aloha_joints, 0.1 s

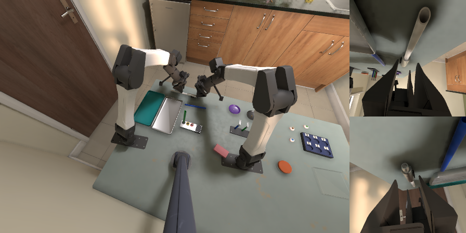R joints 26 26 96 32 57 -48, 431 -41 799, 8 65 -75, -99 13 1, 41. L joints 21 30 88 48 51 -72, 445 73 802, -5 -66 -75, 99 -12 4, 34. Camera -95 13 1388, 49 10 -87, 20 -98 0
[0.362, 0.529, 1.529, 0.842, 0.882, -1.261, 0.45, 0.462, 0.448, 1.683, 0.566, 0.989, -0.841, 0.55]

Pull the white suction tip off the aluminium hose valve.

[0.373, 0.560, 1.527, 0.826, 0.887, -1.246, 0.40, 0.477, 0.469, 1.704, 0.514, 1.001, -0.834, 0.51]
